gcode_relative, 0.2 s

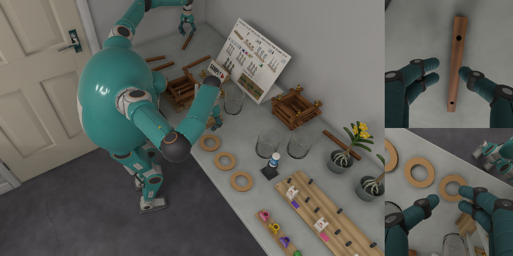R 305 -313 206, -1 -1 -100, -70 71 0, 25, tips 0 -22 146, 12 21 147, -12 20 146. L 481 603 48, -1 1 -100, 82 -58 -1, 26, tips 0 22 145, 12 -21 146, -12 -21 146. Base. Camera -2 -1051 1178, 19 60 -78, 96 -29 1

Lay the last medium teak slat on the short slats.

T1 G91 G1 X0.0 Y0.0 Z0.0 A0.0 B0.0 C0.0 S25.2
T2 G91 G1 X1.1 Y-8.5 Z-8.2 A0.0 B0.0 C-0.5 S25.6
